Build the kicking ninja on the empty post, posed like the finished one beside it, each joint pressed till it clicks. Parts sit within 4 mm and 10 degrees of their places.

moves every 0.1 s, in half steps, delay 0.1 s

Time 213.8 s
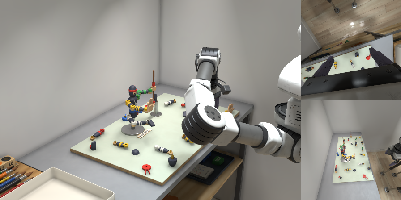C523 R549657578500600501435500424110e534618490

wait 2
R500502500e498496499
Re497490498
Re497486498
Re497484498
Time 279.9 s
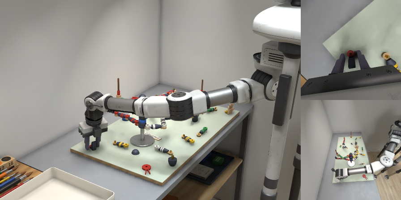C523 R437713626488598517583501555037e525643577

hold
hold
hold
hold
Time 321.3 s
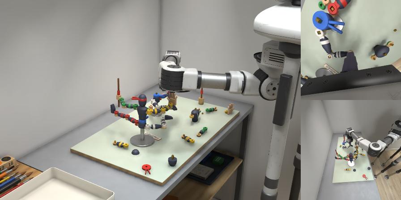C523 R524693695499600500594501535000e520627605

R498530499
R498520499
R498504499500500497536
R498482499
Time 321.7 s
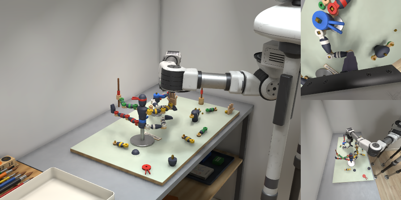C523 R524692695499600500594501535000e520627604

R498460499
R500454500
R501466498
R500484500
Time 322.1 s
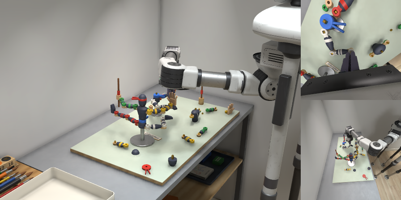C523 R524685695500600500594500535018e520623604

hold
hold
hold
hold
R509502502500508500519
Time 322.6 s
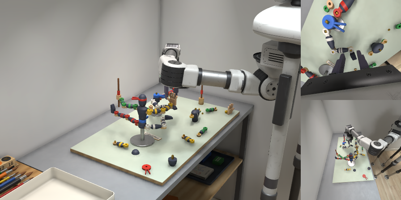C523 R524684695500600500594500535036e520623604

R519502501500516500500
R536504505500530500500
R551506505500544500500e499512512
R565514506500556500500
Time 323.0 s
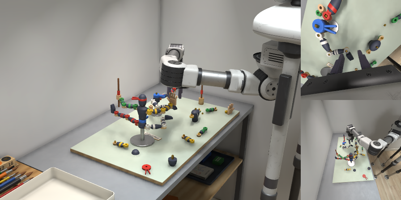C523 R531685696500600500599500514055e520624605

R573520502500564500500
R576526502498566499500
R570530500498562499500
R559528501500552500500
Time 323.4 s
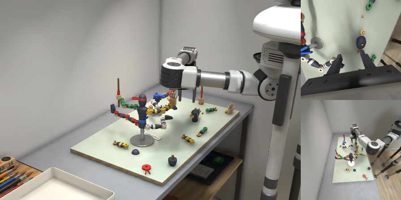C523 R547690696500600500594500467055e520626610

R547524500501542498500
R531516498501528498500
R518510499500518500500
R509504502
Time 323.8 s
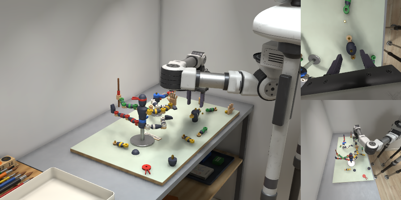C523 R554694696500600500584500446055e520628612

hold
R500500500
hold
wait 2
R500516500
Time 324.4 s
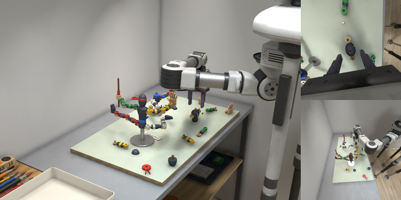C523 R555694696500600500584500445055e520628612

R499534502
R499548502
R500554500
R498544499
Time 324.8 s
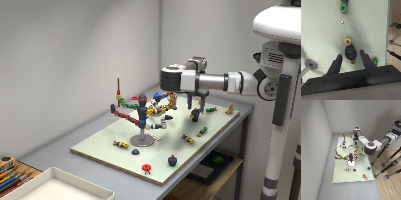C523 R554703696500600500584500445055e520633613

R500528500
R500512500
hold
hold
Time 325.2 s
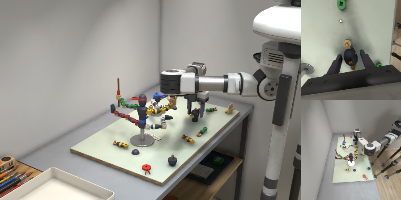C523 R554707696500600500584500446055e520635613

R500500500500500500460
R500500500500500500460
R500500500500500500460
R500500500500500500460
R500500500500500500463
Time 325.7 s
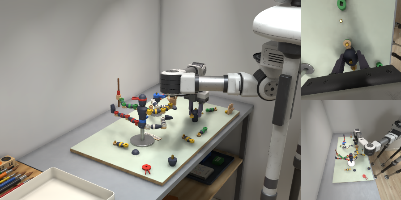C523 R554707696500600500584500446036e520635613

hold
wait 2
R500486500
R499472502
R492460504
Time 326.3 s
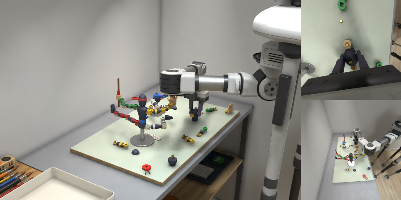C523 R554704696500600500584500446035e520633613

R478452509e499484494
R456444519501500498500
R433436530
R418432537
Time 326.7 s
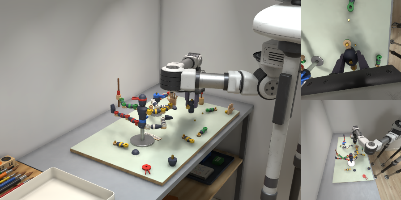C523 R545692700500600501584500446035e520628613

R410432541
R405436541
R404444539503500500500
R409458532502500501500
